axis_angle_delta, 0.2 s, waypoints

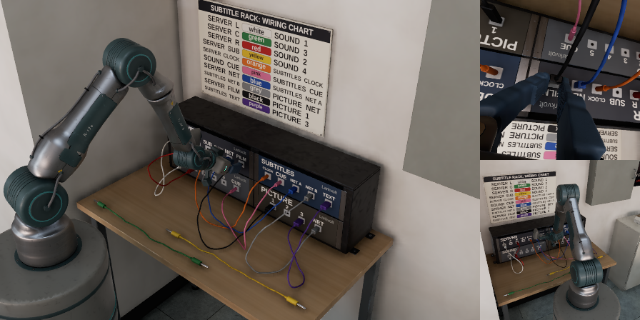R 665 -214 181, 83 -13 -54, 22 97 11, 20. Base. Camera -738 -980 1170, 76 40 -52, 46 -89 -1

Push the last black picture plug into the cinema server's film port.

position: 0.6 -0.1 -0.1; rotation: -0.73 0.12 -0.67 0.3; gripper: 1.2
